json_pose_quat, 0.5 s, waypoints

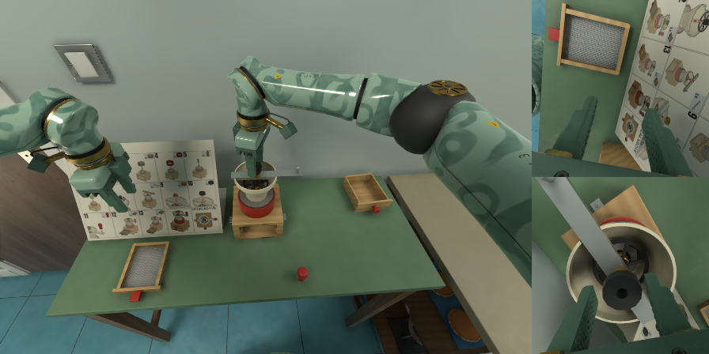R 527 -7 1053, -2 0 -100, -94 35 2, 46. L 450 296 1041, 0 0 -100, 100 -1 0, 44. Base. Camera 125 -5 1438, 68 -5 -73, -7 -100 0
{"right": {"position": [0.527, -0.007, 1.053], "rotation": [0.006, 0.571, -0.821, -0.007], "gripper": 0.046}, "left": {"position": [0.450, 0.296, 1.041], "rotation": [0.001, -0.711, -0.703, 0.001], "gripper": 0.044}, "base": [0.000, 0.000, 0.000]}

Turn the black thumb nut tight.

{"right": {"position": [0.527, -0.006, 1.052], "rotation": [0.001, 0.931, -0.364, -0.008]}, "left": {"position": [0.450, 0.296, 1.042]}}
